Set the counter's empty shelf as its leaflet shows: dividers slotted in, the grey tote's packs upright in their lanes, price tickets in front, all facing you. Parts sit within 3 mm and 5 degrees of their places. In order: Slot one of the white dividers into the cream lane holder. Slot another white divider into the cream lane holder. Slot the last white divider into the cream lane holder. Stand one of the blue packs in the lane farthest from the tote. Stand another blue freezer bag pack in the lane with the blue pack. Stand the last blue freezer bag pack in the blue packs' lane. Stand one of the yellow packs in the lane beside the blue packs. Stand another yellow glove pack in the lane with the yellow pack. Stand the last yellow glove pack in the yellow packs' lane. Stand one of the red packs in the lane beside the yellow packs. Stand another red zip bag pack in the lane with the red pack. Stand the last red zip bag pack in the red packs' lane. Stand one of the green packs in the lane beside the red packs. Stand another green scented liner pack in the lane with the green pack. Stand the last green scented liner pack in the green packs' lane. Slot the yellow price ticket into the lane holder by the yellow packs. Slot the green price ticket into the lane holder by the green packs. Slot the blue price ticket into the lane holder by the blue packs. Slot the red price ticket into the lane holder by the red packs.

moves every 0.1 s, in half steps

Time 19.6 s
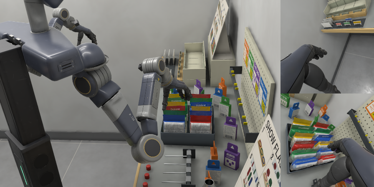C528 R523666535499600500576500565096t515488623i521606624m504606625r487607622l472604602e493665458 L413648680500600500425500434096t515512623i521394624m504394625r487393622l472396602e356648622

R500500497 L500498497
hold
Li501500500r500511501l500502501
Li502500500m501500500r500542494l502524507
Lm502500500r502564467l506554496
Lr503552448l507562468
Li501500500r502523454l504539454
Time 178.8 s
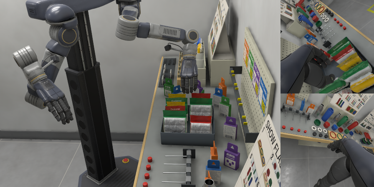C528 R414647498500600500576500435096t515488623i521606624m504606625r487607622l472604602e376657555 L540672573501600505521495598025t515474625i521433625m504433625r488433621l473431609e480597581

Le481580508
Le481588514
Le486588519
Le492586525
Le497584530
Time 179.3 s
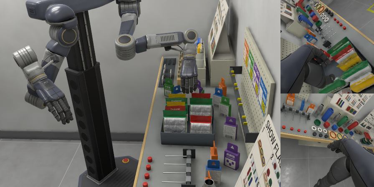C528 R414647498500600500576500435096t515488623i521606624m504606625r487607622l472604602e376657554 L540672573501600506521494598025t515474625i521433625m504433625r488433621l473431609e475620586

Le501580534
Le508576537
Le512572541
Le514566545
Le518560546
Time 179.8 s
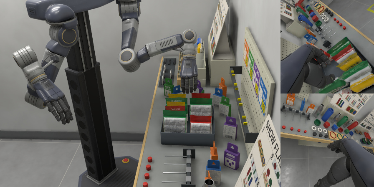C528 R414647498500600500576500435096t515488623i521606624m504606625r487607622l472604602e376657554 L540672573501600506521494598025t515474625i521433625m504433625r488433621l473431609e477641597

L500500502e523556548
L500500502e520544540
Le510522521
hold
hold
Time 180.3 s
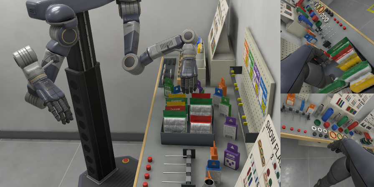C528 R414647498500600500576500435096t515488623i521606624m504606625r487607622l472604602e376657554 L540673573501600505521494598025t515474625i521433625m504433625r488433621l473431609e481650605

L482508500490500501500
L466518499482498504500
L454524498476496504500
L449532497474496504500
L460546500480498504500e450522543
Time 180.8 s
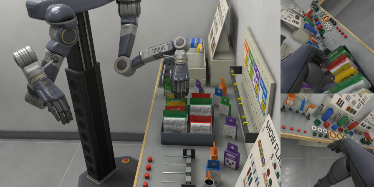C528 R414647498500600500576500435096t515488623i521606624m504606625r487607622l472604602e376657554 L530679571498599487519513597025t515474625i521433625m504433625r488433621l473431609e470655613

L476558502486498503500e463518538
L490560501e479514530
L498556502e490512523
L500550502e496508516
L498542502
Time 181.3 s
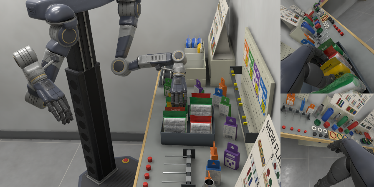C528 R415647498500600500576500435096t515488623i521606624m504606625r487607622l472604602e376657554 L528695571497598483518517597025t515474625i521433625m504433625r488433621l473431609e465659621

L498536502
L500532504
L500520504
hold
hold
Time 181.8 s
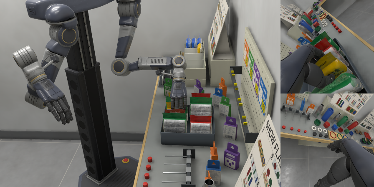C528 R414647498500600500576500435096t515488623i521606624m504606625r487607622l472604602e376657555 L527700571497598483518517597026t515473625i521432625m504433626r488433621l473431609e464660623

Lt500495500i500504500m500505500r500504500l500504500
Lt500494500i500505500l500505500
Lt500494500i500505500m500506500r500504500l500505500
Lt500493499i500506499m500506499r500505500l500505500
Li500507499m500506499l500504500
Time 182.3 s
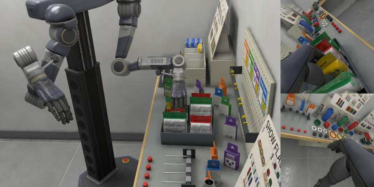C528 R414647498500600500576500435096t515488623i521606624m504606625r487607622l472604602e376657555 L527700571497599483518517597019t515470625i521436626m504437626r488437622l473437609e464660623

Lt500495499i500503499m500502499r500506500l500505500
Lt501490498i500504499m500503499r500505500l500504500
Lt501486496i500506498m500504498r500505500
Lt501485495i500507498
L498490502506500499500t501487496l500501500
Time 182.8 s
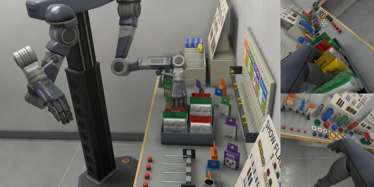C528 R414647498500600500576500435096t515488623i521606624m504606625r487607622l472604602e376657554 L527700571497599484518516597010t516465624i521439625m504440625r488443622l472442609e464660623

L498478502512500497500
L500470502514500497500
L500464502514500497500
L500450502512500497500e505486471
L500434502510500499500e509480463
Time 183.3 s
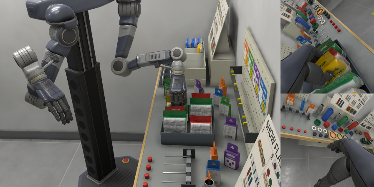C528 R414647498500600500576500435096t515488623i521606624m504606625r487607622l472604602e376657554 L527690571500600496518504598009t516464624i521439625m504440625r488443622l472443609e465658619

L500420502508500499500e514476458
L500412502508500499500e516472456
L500408502508500499500e520468454
L500408502506500499500e522466452
L500424502504500500500e520470460
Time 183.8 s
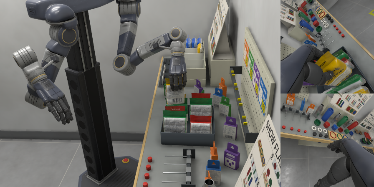C528 R414647498500600500576500435096t515488623i521606624m504606625r487607622l472604602e376657555 L528668571501600503518497598009t516464624i521439625m504441625r488443622l472443609e470650607

L498446502e515476472
L498472502
L500492504
hold
hold
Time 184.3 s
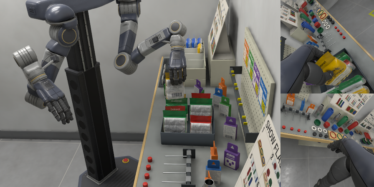C528 R414647498500600500576500435096t515488623i521606624m504606625r487607622l472604602e376657554 L528660572501600504518496598008t516463624i521439625m504441625r488444622l472443609e472647603

hold
hold
hold
hold
hold
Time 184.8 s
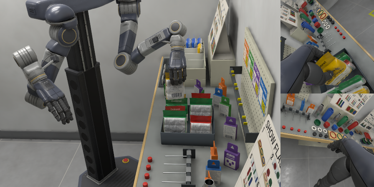C528 R414647498500600500576500435096t515488623i521606624m504606625r487607622l472604602e376657554 L528661571501600504518496598008t516463624i521439625m504441625r488444622l472443609e472647603

L513494527500494498500e498484484
L529492553500488498500e494452458
L539490575498482500500e502422440
L547488590498478500500e524410437
L549488598498478500500e551414447
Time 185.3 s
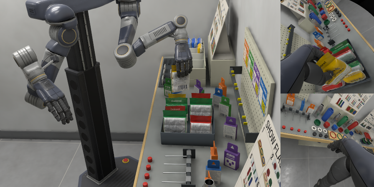C528 R414647497500600500576500435096t515488623i521606624m504606625r487607622l472604602e376657554 L537658589501600502503498600008t516463624i521439625m504441625r488444622l472443609e474633592

L550488600498478500500e570420457
L549488598498476500500e586428472
L549488598498476498500e597434487
L550486600500478498500e605444502
L550486600500476500500e608450516
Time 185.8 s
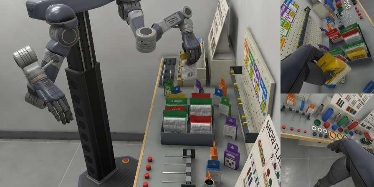C528 R415647498500600500576500435096t515488623i521606624m504606625r487607622l472604602e376657554 L549656613501600499483501599008t516463624i521439625m504441625r488444622l472443609e499613586

L547488598498476498500e607450528
L544490600498476498500e606444540
L540490601498476498500e603434552
L538488601498476498500e596424559
L532490603500476498500e587422574
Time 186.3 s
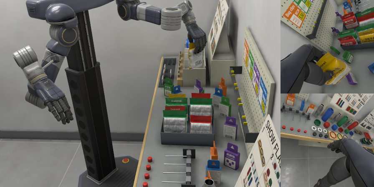C528 R415647498500600500576500435096t515488623i521606624m504606625r487607622l472604602e376657555 L563653643503600497458504591008t516463624i521439625m504441625r488444622l472443609e528596599

L528490604500476498500e576424581
L524490604500476498500e565426590
L520490607498476498500e558436599
L514492607498476498500e547462596
L510494606500476498500e537474593
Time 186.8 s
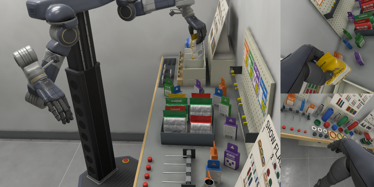C528 R415647498500600500576500435096t515488623i521606624m504606625r487607622l472604602e376657554 L569651672505600496439507579008t516463624i521439625m504441625r488444622l472443609e547579625

L506494606500476498500e529478594
L504492606498476496500e525490592
L500494606500474498500e518502589
L500496606500474498500e514508585
L500496606500476496500e512522581
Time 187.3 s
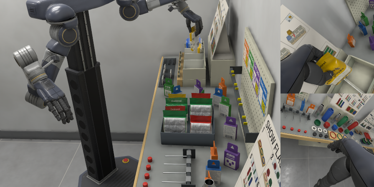C528 R415647498500600500576500435096t515488623i521606624m504606625r487607622l472604602e376657554 L570650702508600496422509562008t516463624i521439625m504441625r488444622l472443609e553577651

L498496605500476496500
L498496605500476496500
L500498604500476496500
L501514598500476498500e489514573
L504534590500476498500e486522570
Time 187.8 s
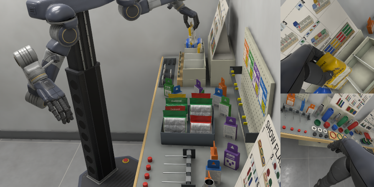C528 R415647498500600500576500435096t515488623i521606624m504606625r487607622l472604602e376657554 L571651728511599497411511544008t516463624i521439625m504441625r488444622l472443609e552582674

L509548575502480498500e488532559
L509558557502484498500e490538543
L507558533500488498500e493536529
L503548514502494496500e496526516
L500526502e499518508
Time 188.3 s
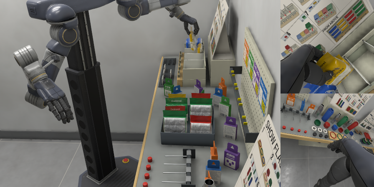C528 R415647498500600500576500435096t515488623i521606624m504606625r487607622l472604602e376657554 L573666742514599498406514532008t516463624i521439625m504441625r488444622l472443609e550591686

L498508498e500506502
Le502500496
hold
hold
hold
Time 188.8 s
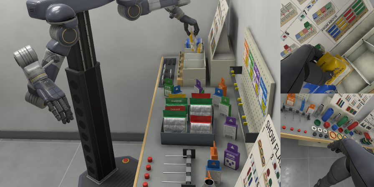C528 R415647498500600500576500435096t515488623i521606624m504606625r487607622l472604602e376657554 L573667742514599499406514532008t516463624i521439625m504441625r488444622l472443609e550592685

hold
L498496498
L496496498
hold
hold
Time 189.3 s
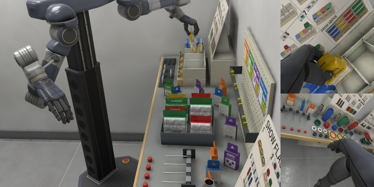C528 R415647498500600500576500435096t515488623i521606624m504606625r487607622l472604602e376657554 L573667741514599499406514532008t516463624i521439625m504441625r488444622l472443609e550592685

hold
hold
hold
L498498498
hold
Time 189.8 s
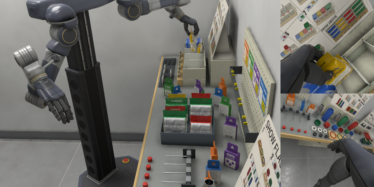C528 R415647498500600500576500435096t515488623i521606624m504606625r487607622l472604602e376657554 L573667741514599499406514532008t516463624i521439625m504441625r488444622l472443609e550592685

hold
hold
L498520500498502500500
L498542502
L498554502500502498500
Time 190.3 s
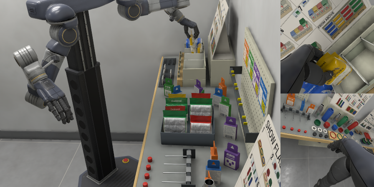C528 R415647498500600500576500435096t515488623i521606624m504606625r487607622l472604602e376657554 L573673741514599497407514533008t516463624i521439625m504441625r488444622l472443609e550596686

L498556500500504498500e492530517
L498554500500502498500
L498548500
L498538498
L500530500
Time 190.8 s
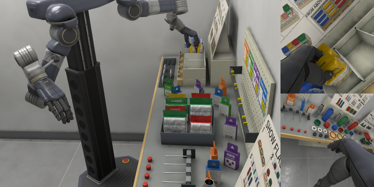C528 R415647498500600500576500435096t515488623i521606624m504606625r487607622l472604602e376657554 L574687741515599497407515534008t516463624i521439625m504441625r488444622l472443609e547604690

L498516500499496494500t500495498i500503499m500501499r500499499l500498500
L496502500497492490500t499502500i500499500m500497500r500495500l500494500
L496498500497488486500t499510501i500494501m500492501r500492499l500493500
L498498500497488484500t499507500i500496500m500495500r500492500l500493500e495492513
L498498500497492490500t499513500i500491500m500491500r500490500l500489500
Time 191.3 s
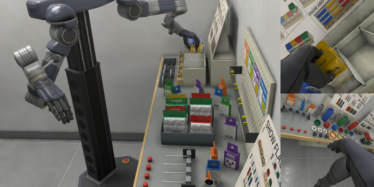C528 R415647498500600500576500435096t515488623i521606624m504606625r487607622l472604602e376657554 L574688741525597496407525525021t515471624i521435625m504434625r488435622l472435609e546605692

L498494500498496496500t500508500i500494500m500494500r500492500
L498480498500498502500t500505500
L500460498501498508500m500499500
L502448500501500512500
L502444500501500514500
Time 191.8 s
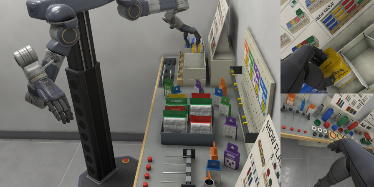C528 R415647498500600500576500435096t515488623i521606624m504606625r487607622l472604602e376657554 L574679741520598497405520524033t515478624i521429626m504429625r488428621l472427609e549600688

L504446500502500520500e515460470
L508450499502500526500
L508460499502500524500
L506470499504500518500
L502482500
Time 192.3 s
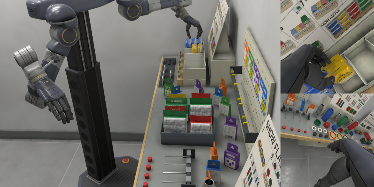C528 R415647498500600500576500435096t515488623i521606624m504606625r487607622l472604602e376657554 L576669741501600499403501524033t515478624i521429626m504429625r488428621l472427609e552593681

L498494500500500502500
hold
hold
hold
hold
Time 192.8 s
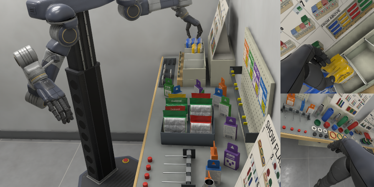C528 R415647498500600500576500435096t515488623i521606624m504606625r487607622l472604602e376657554 L576668741500600500403500524033t515478624i521429626m504429625r488428621l472427609e552593681

L498508498497500492500t500498500i500502500m500501500r500502500l500501500
L498518496496498482500t501493499i500504499m500502499r500504500l500504500
L496526496496498478500t500500501i500501500m500501500
L496532496496498478500t500496500i500503500m500501500e492512525
L496540498497498486500t500500501m500502501e490516525
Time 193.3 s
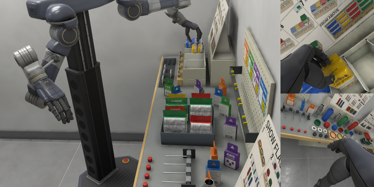C528 R415647498500600500576500435096t515488623i521606624m504606625r487607622l472604602e376657554 L576674740515599497404515522029t515475624i521431625m504430625r488432621l472431609e550595684

L498548500t500497500i500502500m500501500
L498548500500500498500t500493498i500504499m500503499
L498542498t499500500i500499500m500501500
L498536500t500502500i500499500
L498532500
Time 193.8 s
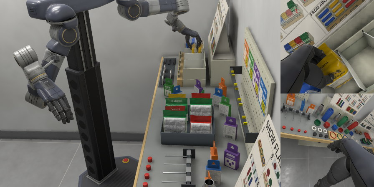C528 R415647498500600500576500435096t515488623i521606624m504606625r487607622l472604602e376657554 L576687740517598496404518522024t515473624i521433625m504433625r488432621l472431609e549603687

L498520500
L498506500
hold
Lt500496500i500504500m500504500r500504500l500504500
Lm500505500l500505500
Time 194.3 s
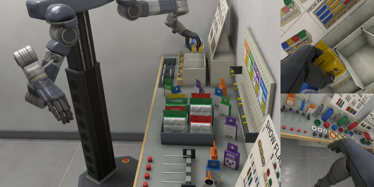C528 R415647498500600500576500435096t515488623i521606624m504606625r487607622l472604602e376657554 L576689740517598496404518522024t515473624i521433625m504434625r488433621l472432609e548605688

Lt500496500i500505500r500505500l500505500
Lt500495500i500505500m500505500r500505500l500506500
Li500505500m500505500
Lt500494500i500505500r500504500
Lt500497499i500502499m500501499r500504500l500503500
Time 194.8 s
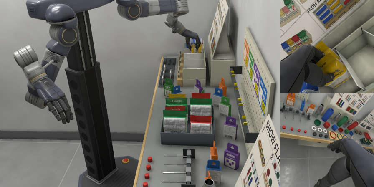C528 R415647498500600500576500435096t515488623i521606624m504606625r487607622l472604602e376657554 L576689740517598496404518522015t515470625i521439626m504441626r488441621l472440609e548605688

Lt500492498i500505499m500502499r500506500l500505500
Lt501487497i499507498m500504499r500506500l500505500
Lt501485496i499508498m500505499
L498498500
L498484500i500507498l500501500e502484500
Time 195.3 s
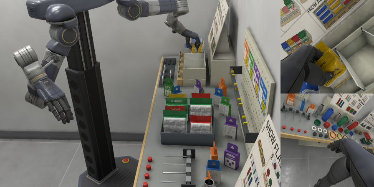C528 R415647498500600500576500435096t515488623i521606624m504606625r487607622l472604602e376657554 L576689740517598496404518522007t516465624i521442625m504443625r488446622l472445609e548605688

L498468500t500491497i500506498e504472498
L498456500
L498448500t500492498l500501500
L496440500t500493498
Re500500498 L494434501i500504498e505462489
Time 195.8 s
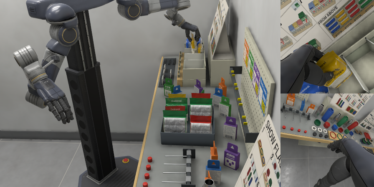C528 R415647498500600500576500435096t515488623i521606624m504606625r487607622l472604602e376657555 L576675740517598496404518522007t515465624i521442625m504443625r488446622l472446609e550597685

L494442501t500494498i500504499r500502500e503464492
L494458501e501474494
L496478500
L498492500r500502499
Lt500494499i500504499
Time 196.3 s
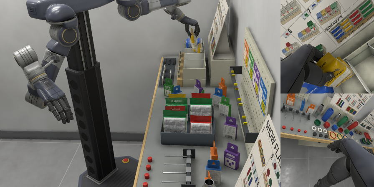C528 R415647498500600500576500435096t515488623i521606624m504606625r487607622l472604602e376657554 L575668740517598496404518522008t515466624i521442626m504443625r487447622l472446609e550591684

hold
hold
Ll501501500
Lt500495499i500503499m500502500
hold
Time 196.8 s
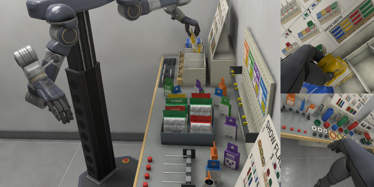C528 R415647498500600500576500435096t515488623i521606624m504606625r487607622l472604602e376657554 L576668740517598496404518522009t515467625i521442626m504443626r487447622l473447609e550591684

Lt500496499i500502499r500502499
Lt500495499
L496506500500502500500
L494524501502508502500t500495499
L492542503504512504500t500495499
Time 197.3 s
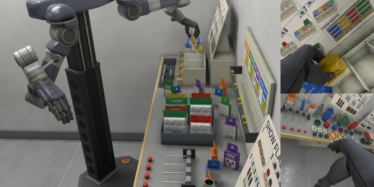C528 R415647498500600500576500435096t515488623i521606624m504606625r487607622l472604602e376657554 L575672740516599496405516526010t515468625i521442625m504444626r487448622l473447609e550593685

L490552503505512506500e494532517
L492554503504510504500
L496550500t500495499
L498544500
L498534500
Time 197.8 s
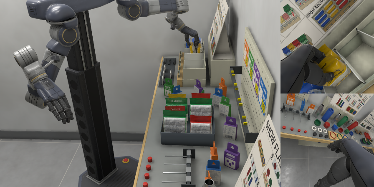C528 R415647498500600500576500435096t515488623i521606624m504606625r487607622l472604602e376657554 L574686741513599498406513532011t516468625i521442625m504444626r487448622l473447609e548603688

L498524500500498498500t500496499i500502500m500501499l499500500
L498510500497494492500t499498499i500499500m500498500r500496500l499495500
L494500501497490488500t499500499i500496500m500494500r500492500l499492500
L494498501497488486500t499505499i500491499m500490499r501487500l500485500e497492508
L496498500497490486500t500502499i499495499m500494499r501491500l499491500
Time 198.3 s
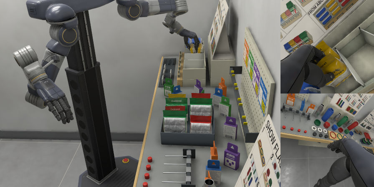C528 R415647498500600500576500435096t515488623i521606624m504606625r487607622l472604602e376657554 L574688741522597497406523524020t515471624i521436625m504436625r487438622l472436610e547604690

L496500500497492492500t500508500i499491500m500491500r501491500l500492500
L498492498t500506500i500494500r500492500l501492500
L498472498500500504500
L500456500501500508500
L500448500501500510500e512464479
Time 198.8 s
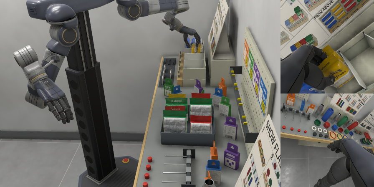C528 R415647498500600500576500435096t515488623i521606624m504606625r487607622l472604602e376657554 L574682741521598497405521522033t515477624i521429625m504429626r488429622l473427610e549601688

L502444498501500514500e512458479
L506446499502500522500e511462471
L508452499504500526500
L506462499504500522500
L504472500501500514500
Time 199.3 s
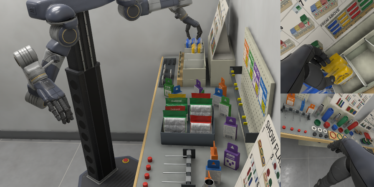C528 R415647498500600500576500435096t515488623i521606624m504606625r487607622l472604602e376657554 L575670740503600500402503522033t515477624i521429625m504429626r488428622l473427610e552592680

L502486500501500506500
L498496500500500502500
hold
hold
hold
